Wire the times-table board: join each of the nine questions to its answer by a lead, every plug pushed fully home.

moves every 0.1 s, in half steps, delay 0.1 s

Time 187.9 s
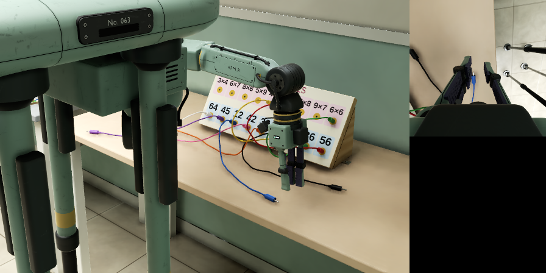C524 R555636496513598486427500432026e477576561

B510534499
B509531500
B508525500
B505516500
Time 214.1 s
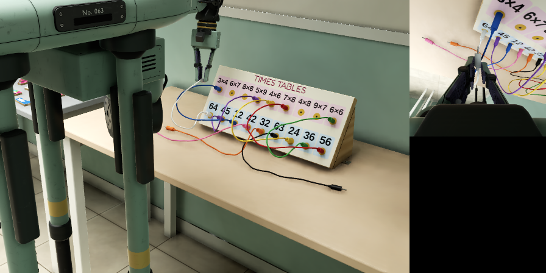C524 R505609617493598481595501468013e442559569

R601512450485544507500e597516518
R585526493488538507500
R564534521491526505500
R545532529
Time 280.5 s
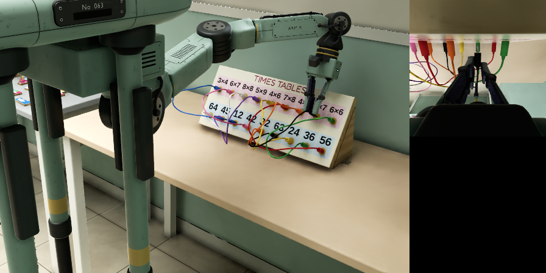C524 R583616570479594475577500436013e509568563

R507508510
R510510513
R509508511
R506504508
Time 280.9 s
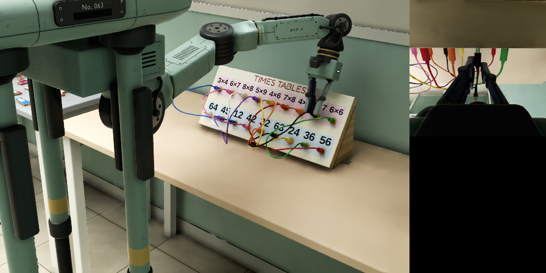C524 R585618571479594474577500436013e511570562

hold
hold
hold
R507508510
R513514517
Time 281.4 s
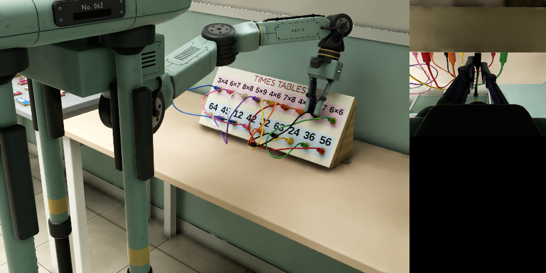C524 R585618572479594474577500436013e512570561

R515514519
R513516517
hold
hold
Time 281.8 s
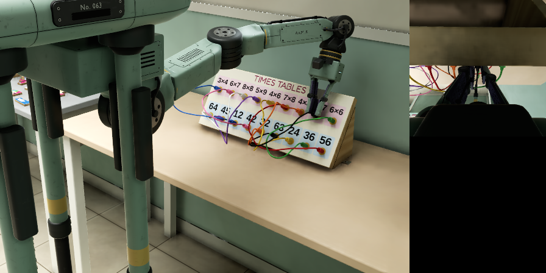C524 R587619574478594474577500436012e516572559

R501504502
R498500497
hold
hold
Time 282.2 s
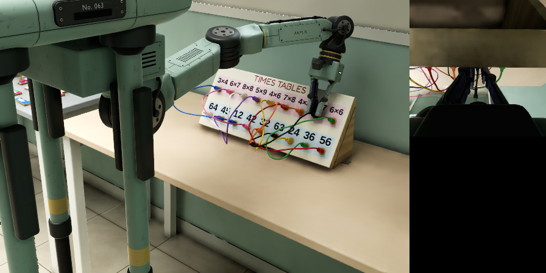C524 R587619574479594475577500436012e515571560

R498498497500500500518
hold
hold
hold
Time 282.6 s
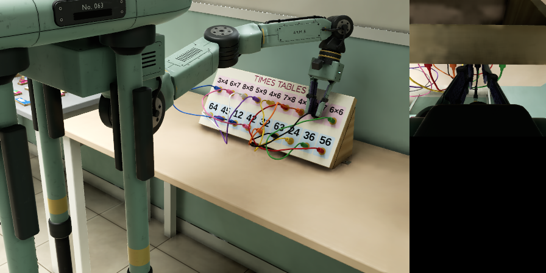C524 R586619574479595475577500436021e514571560

hold
hold
R501496502
R502470503
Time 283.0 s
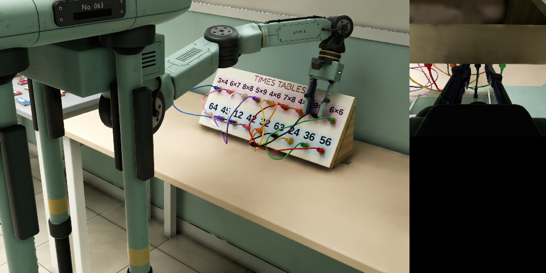C524 R586619574479595475577500436030e514571560

R500438507
R482414519e505454484
R459412532e480438493
R425434547502500499500e437442520
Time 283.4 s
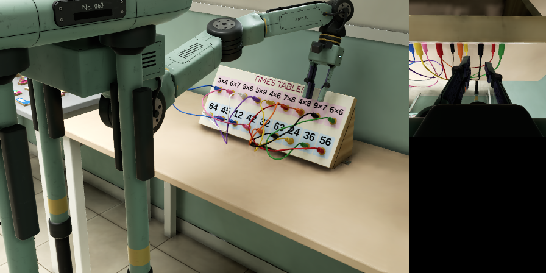C524 R584605577479595475577500436030e516566558

R400460554e403458542
R388476558502500499500e391470546
R388478558e397474534
R390478557e406478525
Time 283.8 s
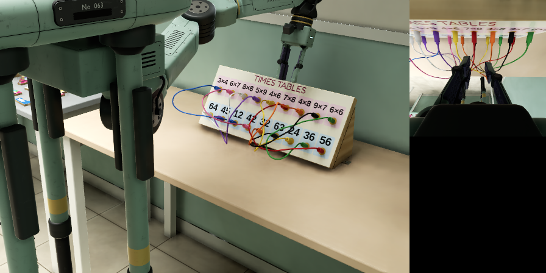C524 R564597588481595476577500436030e498556564

R390478557500500500500e411482518
R401480551e423486511
R410482547e434488506
R431486535501502502500
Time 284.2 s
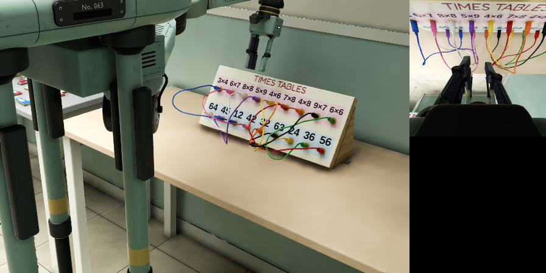C524 R541592600481595477577500437030e478551568

R453490524
R477496513500500500500
hold
hold
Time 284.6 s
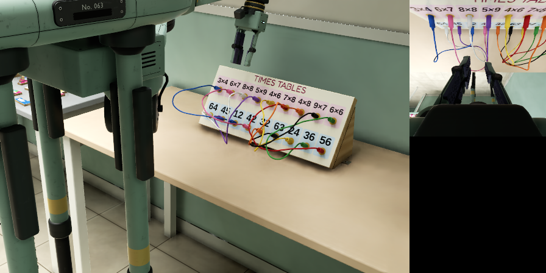C524 R533590604481596477577500436030e471550569

hold
hold
hold
R500500500
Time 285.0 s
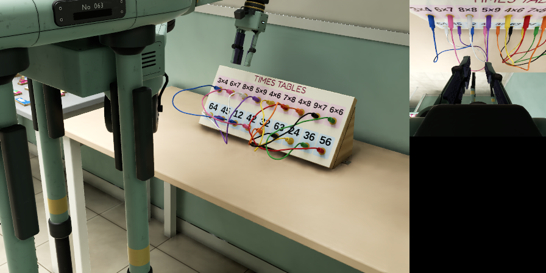C524 R533591604481595477577500436030e471550569

hold
hold
hold
hold
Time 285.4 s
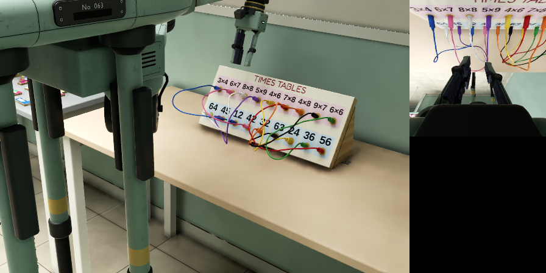C524 R533591604481595477577500436030e471550569

done
